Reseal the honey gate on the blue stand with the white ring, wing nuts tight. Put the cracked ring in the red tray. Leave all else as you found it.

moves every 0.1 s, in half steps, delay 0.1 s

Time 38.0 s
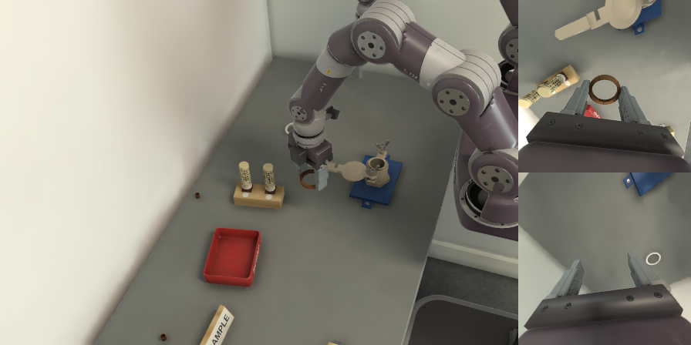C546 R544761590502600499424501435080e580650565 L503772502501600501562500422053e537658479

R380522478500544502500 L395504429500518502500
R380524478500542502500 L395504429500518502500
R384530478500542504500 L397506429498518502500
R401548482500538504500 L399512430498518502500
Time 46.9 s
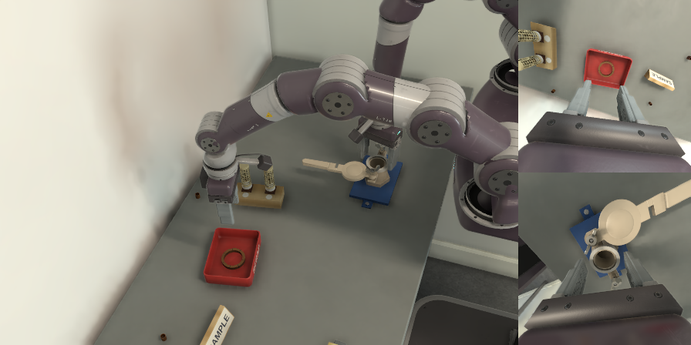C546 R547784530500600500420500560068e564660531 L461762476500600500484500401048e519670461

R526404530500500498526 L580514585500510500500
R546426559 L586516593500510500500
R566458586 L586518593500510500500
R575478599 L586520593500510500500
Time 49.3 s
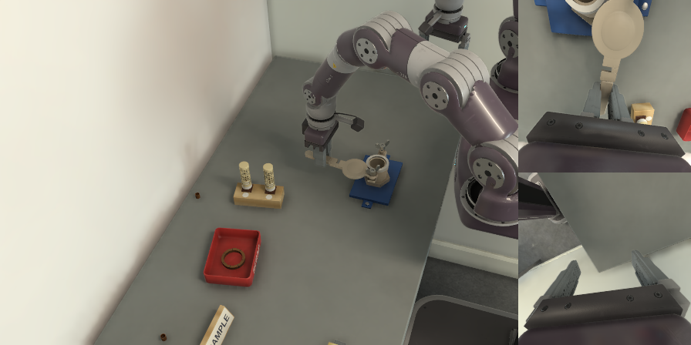C546 R595761595500600499420500560094e607640570 L514788536501600502450502413018e542676501

L524494528500532498500
L534496532500540500500
L543498537500548500500
L553502537500554500500
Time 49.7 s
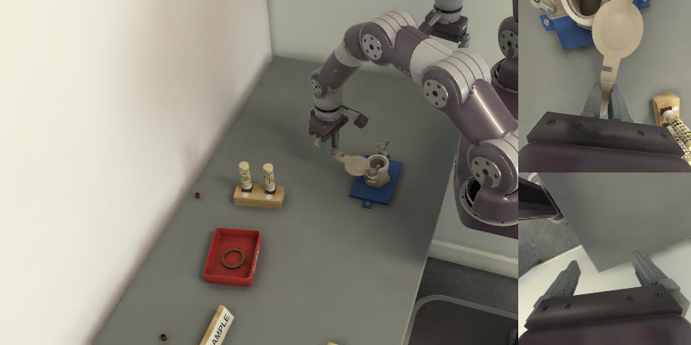C546 R595761595500600499420501560094e607640570 L520787543501600501428501431018e545677505

L560504534500560502500
L566506528500562502500
L568504522498562502500
L569502512500562500500
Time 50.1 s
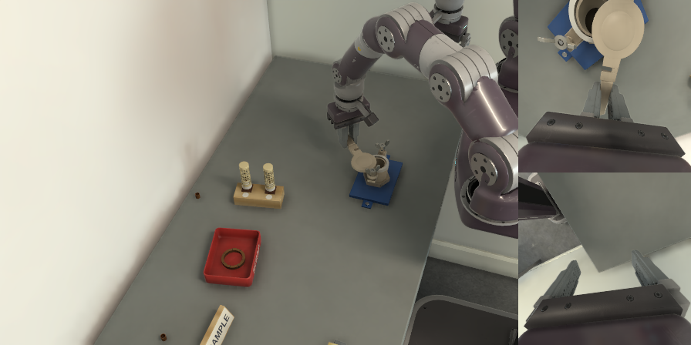C546 R595761595500600499420500560094e607639570 L533788551500600500404500470018e553678510

L571500505502560500500
L564500498500554500500
L556500492500546500500
L545500489500538500500
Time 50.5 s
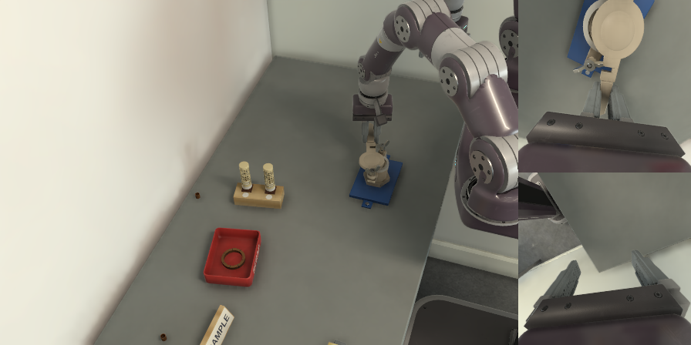C546 R595761595500600499420500560094e607640570 L547788552499600500401499514018e561676513

L537500490500532498500
L531500488500526498500
L523500488500520500500
L513500491500512500500
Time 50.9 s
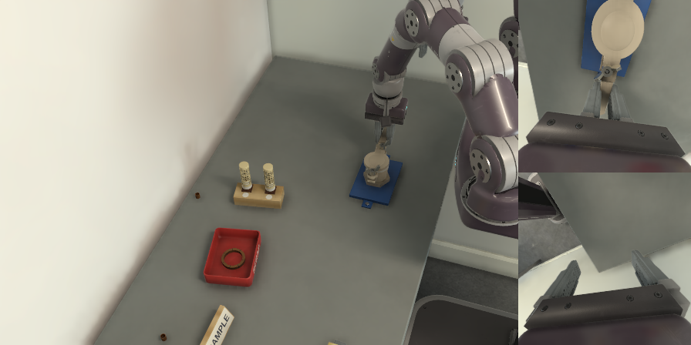C546 R595761595500600499420501560094e607640570 L554788550500600500407500537018e566673513

hold
hold
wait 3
R500496496
R500496494
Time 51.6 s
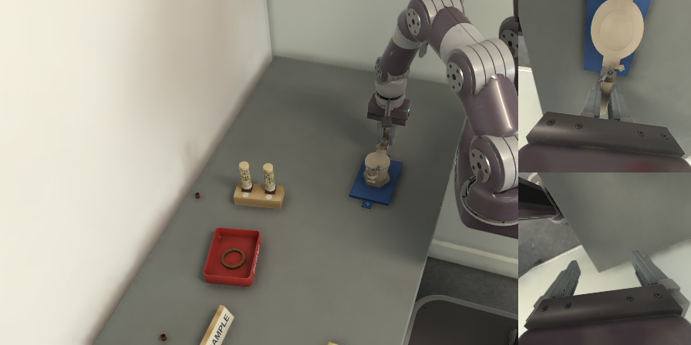C546 R595761595500600499420500560094e607640570 L555788550500600500408500540018e567673513

hold
hold
hold
L502498498
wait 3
L502498498500500500530
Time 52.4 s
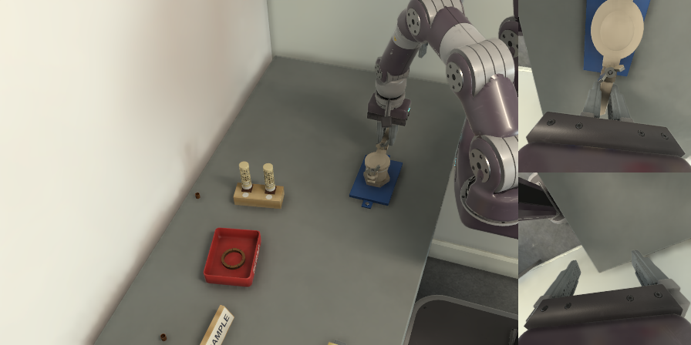C546 R594761594500600499420501560094e607639569 L555788550500600500408500540018e567673513

hold
L500498498
hold
L500488498
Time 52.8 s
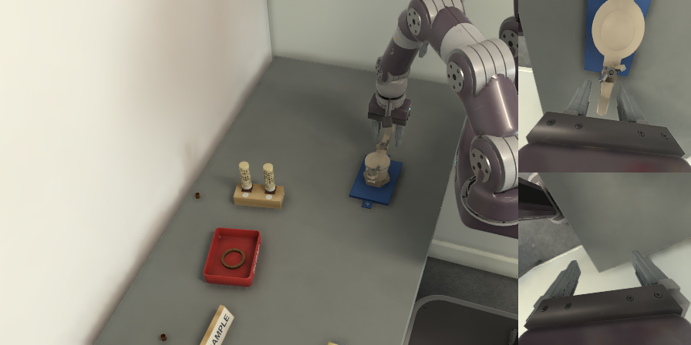C546 R595761594500600499420500560094e607639569 L556788550500600500409500541048e567673513

L500460498
L499442490500486500500
L490444471500458500500
L481460451500430500500
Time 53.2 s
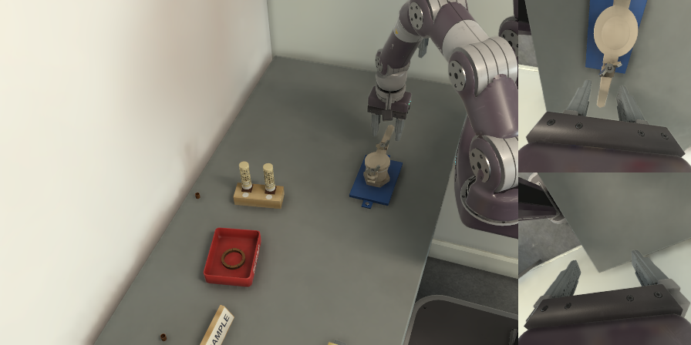C546 R595761594500600499420501560094e607639569 L555781549500600500407500537048e568667510

L474480438500408498500
L471494432500398498500
L471500430500394500500
L471500430498392500500
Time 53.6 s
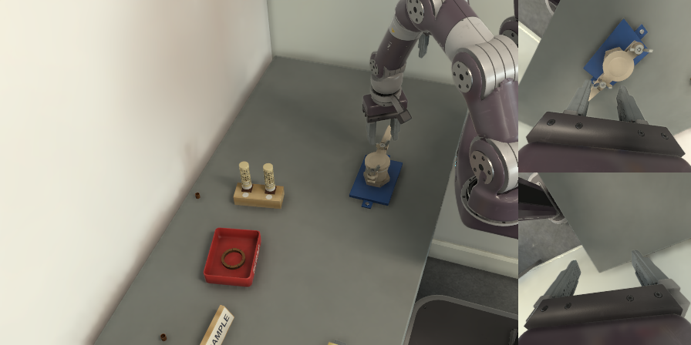C546 R595761594500600499420500560094e607639569 L550776537500600501403500474048e564659503

L471500430498392500500
L474504436500398500500
L483518453500404500500
L490530473500416500500
